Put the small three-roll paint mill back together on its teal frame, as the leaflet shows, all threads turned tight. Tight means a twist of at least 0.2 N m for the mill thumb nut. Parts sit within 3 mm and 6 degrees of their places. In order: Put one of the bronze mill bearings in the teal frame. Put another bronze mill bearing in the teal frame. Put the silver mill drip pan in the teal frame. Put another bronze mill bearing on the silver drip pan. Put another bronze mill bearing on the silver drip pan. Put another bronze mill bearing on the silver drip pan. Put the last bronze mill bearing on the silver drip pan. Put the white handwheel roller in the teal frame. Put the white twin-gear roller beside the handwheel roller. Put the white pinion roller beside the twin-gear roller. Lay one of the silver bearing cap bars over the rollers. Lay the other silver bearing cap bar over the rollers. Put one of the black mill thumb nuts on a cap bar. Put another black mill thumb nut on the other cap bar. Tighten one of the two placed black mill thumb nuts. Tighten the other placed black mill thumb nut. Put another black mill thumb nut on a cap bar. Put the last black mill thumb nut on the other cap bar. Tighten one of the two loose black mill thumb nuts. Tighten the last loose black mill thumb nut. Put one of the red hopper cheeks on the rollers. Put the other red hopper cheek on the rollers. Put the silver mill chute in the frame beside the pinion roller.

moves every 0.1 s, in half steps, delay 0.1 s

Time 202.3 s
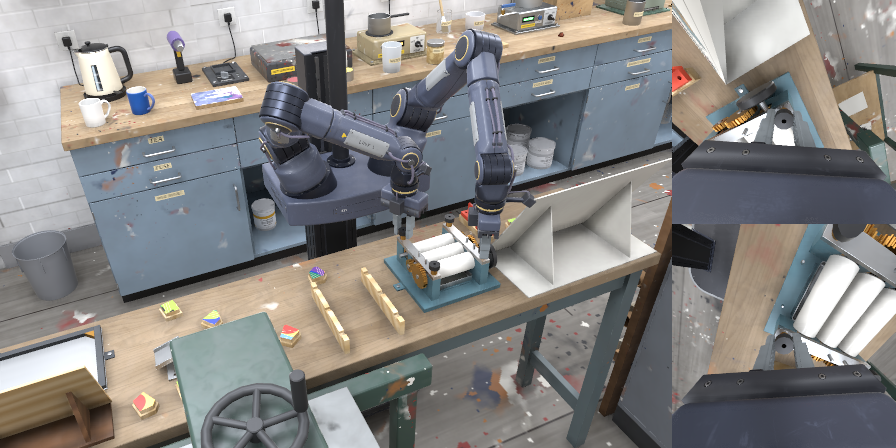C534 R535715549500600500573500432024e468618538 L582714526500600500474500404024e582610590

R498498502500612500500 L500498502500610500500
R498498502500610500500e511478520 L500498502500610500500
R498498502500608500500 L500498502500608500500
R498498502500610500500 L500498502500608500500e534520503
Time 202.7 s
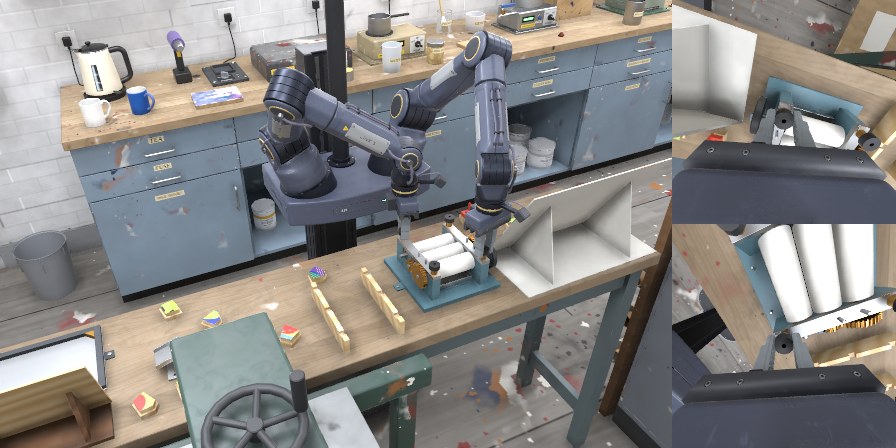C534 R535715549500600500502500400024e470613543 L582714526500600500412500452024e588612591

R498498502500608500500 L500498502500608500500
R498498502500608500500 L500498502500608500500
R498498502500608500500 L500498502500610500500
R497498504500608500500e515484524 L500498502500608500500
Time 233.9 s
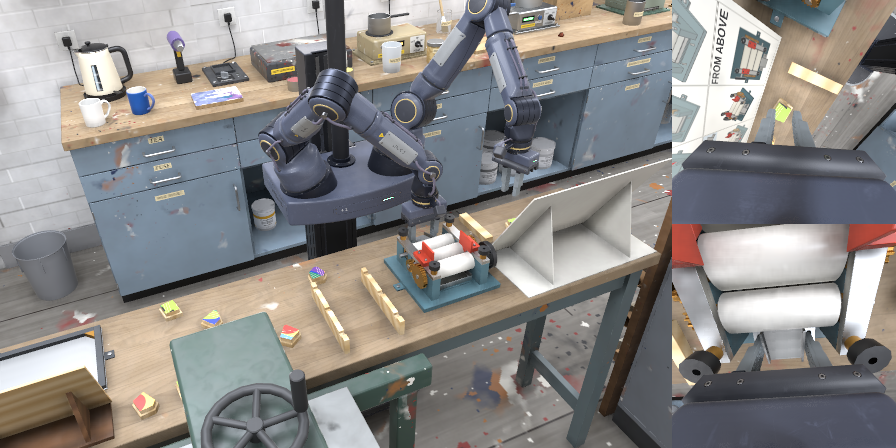C534 R550730559500600499408500462054e494617548 L610703578500600500435500576024e597597639

hold
hold
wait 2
R498472500
R498440500
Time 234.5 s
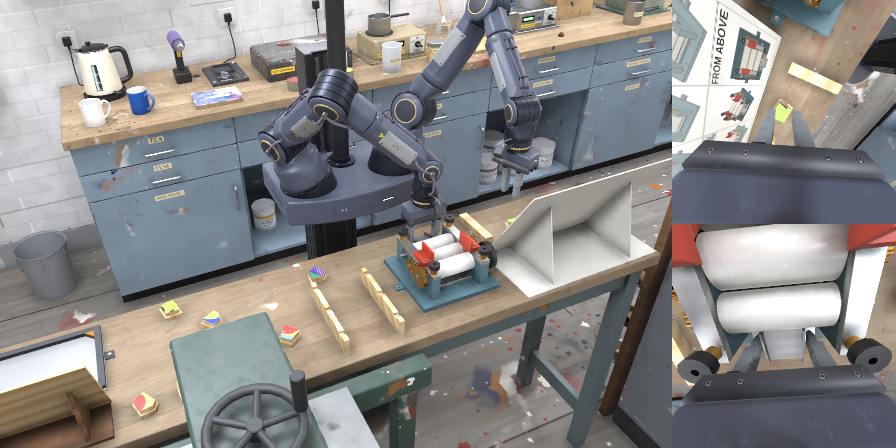C534 R550730560500600499408500462062e494617548 L610703578500600500435500576024e597597639

R496412501e456464510
R490396499
R479394491
R464396483
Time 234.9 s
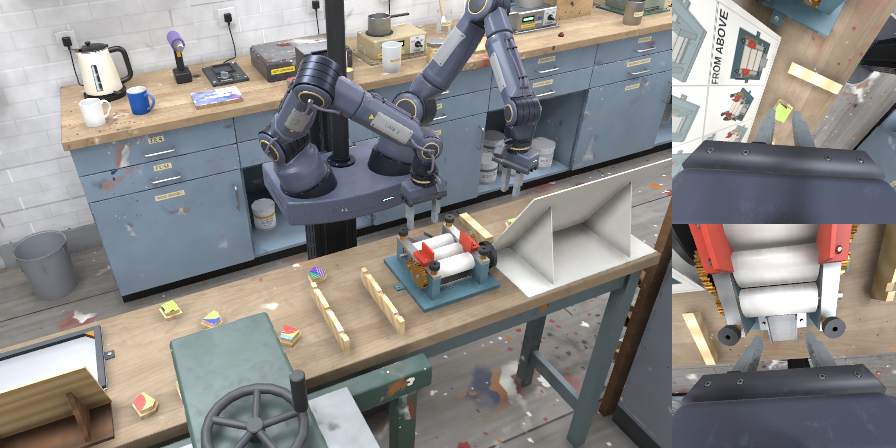C534 R549711559501600499408500462062e486610551 L610703578500600500435500576024e597597639

R443414474
R423434462
R410460455e409478511
R404482452
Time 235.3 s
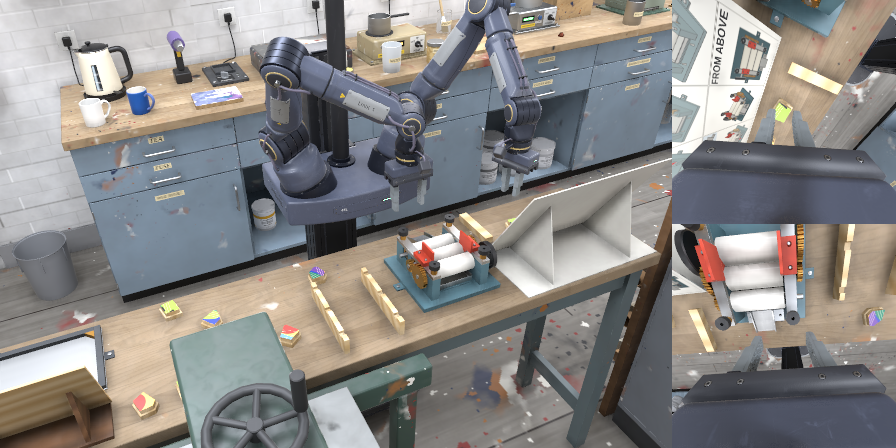C534 R536694552501600499408500462062e468601555 L610703578500600500435500576024e597597639

R402494449
R399498447
R400502449
R400506451502500502500
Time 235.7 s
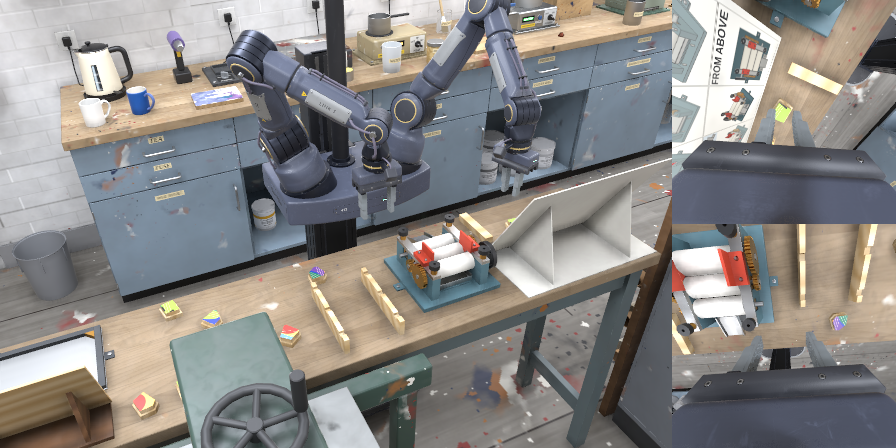C534 R516693541501600499408500462062e451597559 L610703578500600500435500576024e597597639

R402518451
R410530453
R436542468
R464544483
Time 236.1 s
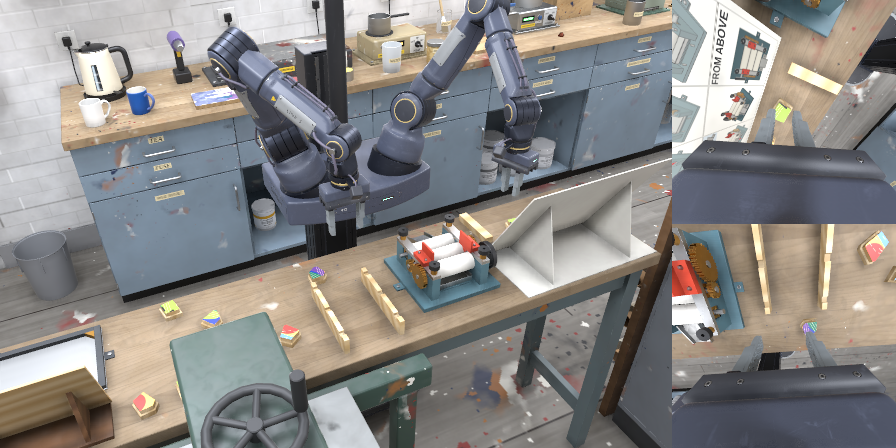C534 R497698531500600500408500462062e440596564 L610703578500600500435500576024e597597639

R486530496
hold
hold
hold
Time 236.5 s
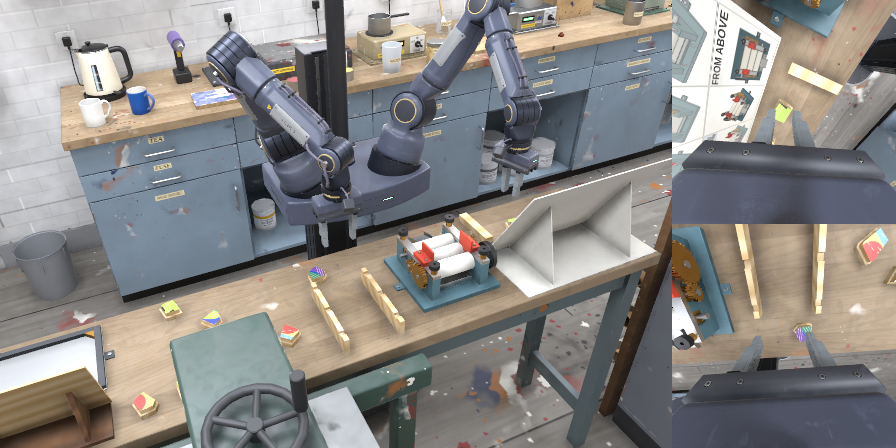C534 R494703530500600500408500462062e439598562 L610703577500600500435500576024e597597639

hold
hold
hold
hold
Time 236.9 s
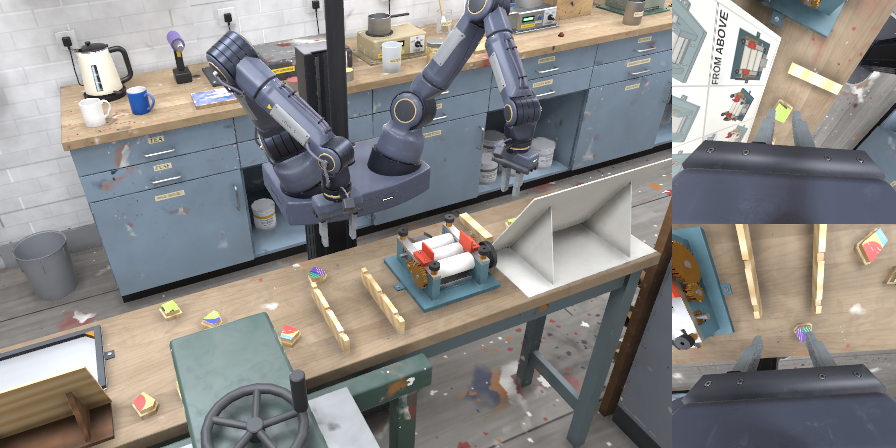C534 R494703530500600500408500462062e440598562 L610703577500600500435500576024e597597639

hold
hold
hold
hold
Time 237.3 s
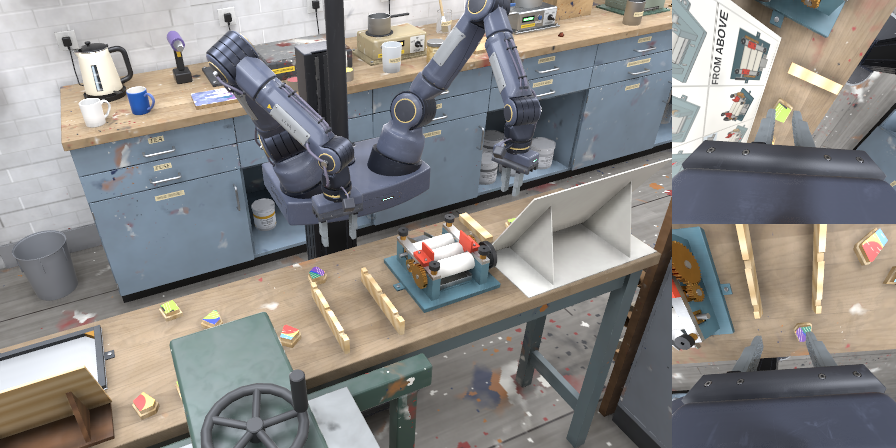C534 R494703530500600500408500462062e440598562 L610703578500600500435500576024e597597639

done
